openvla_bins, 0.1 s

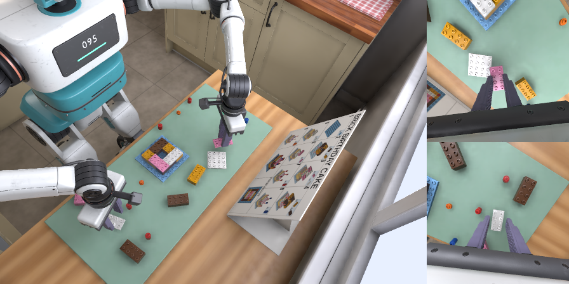R -275 210 792, -12 53 84, -32 78 -54, 40. L 34 -9 969, -11 53 84, -29 -83 48, 24. Base. Camera 866, 12 -53 -84

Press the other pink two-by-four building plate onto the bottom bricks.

128 128 128 128 128 128 79 118 127 125 126 133 140 0 128 128 128
